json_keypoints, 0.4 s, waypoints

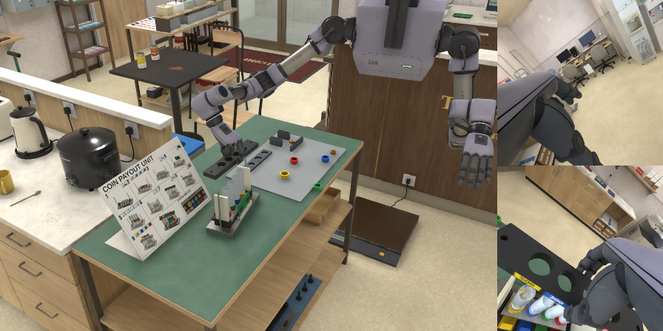R 464 -472 268, 1 -1 -100, 18 98 0, 48, tips 15 16 124, 23 79 125, 5 79 125, -12 42 56, -28 41 51. L 470 294 367, 34 -3 -94, -94 -3 -33, 96, tips 15 12 123, 26 -105 124, 5 -106 125, -16 -106 122, -40 -102 103. Base. Camera 1714 166 1116, -77 -35 -53, -40 92 -3
{"right": {"points": [462.9, -471.7, 388.1, 457.9, -505.8, 268.2, 470.0, -438.9, 268.0], "thumb": [14.6, 15.9, 124.3], "index": [23.4, 78.9, 125.4], "middle": [5.0, 78.8, 125.4], "ring": [-11.7, 42.4, 56.1], "little": [-27.8, 40.6, 51.0]}, "left": {"points": [430.0, 297.5, 479.9, 415.6, 292.0, 347.5, 524.8, 295.1, 386.3], "thumb": [15.0, 12.0, 123.1], "index": [25.9, -105.4, 124.4], "middle": [5.0, -106.2, 125.3], "ring": [-16.1, -106.3, 121.7], "little": [-39.7, -102.0, 103.2]}, "base": [0.0, 0.0, 0.000]}

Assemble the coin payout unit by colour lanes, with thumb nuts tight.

{"right": {"points": [471.7, -467.5, 359.0, 473.3, -496.0, 239.4, 472.7, -442.7, 238.6], "thumb": [17.7, 47.9, 115.4], "index": [22.4, 63.7, 123.2], "middle": [5.0, 61.7, 120.4], "ring": [-11.6, 42.4, 56.0], "little": [-27.6, 40.7, 51.0]}, "left": {"points": [430.2, 297.6, 480.0, 415.8, 292.0, 347.6, 525.1, 295.0, 386.4]}, "base": [0.0, 0.3, 0.000]}
